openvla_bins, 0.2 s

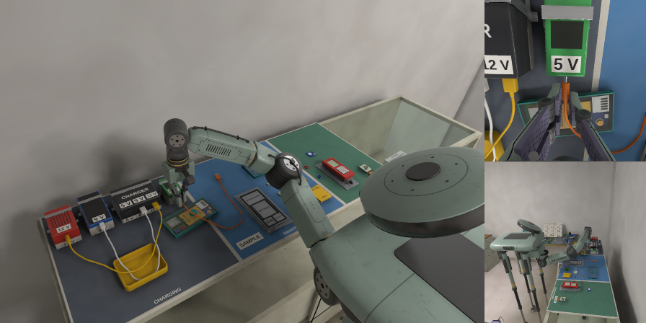R -201 118 1112, -6 80 60, 81 -31 49, 9. Base. Camera 833, 7 -79 -61

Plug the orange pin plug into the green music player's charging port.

125 125 131 128 128 130 0 128 128 128
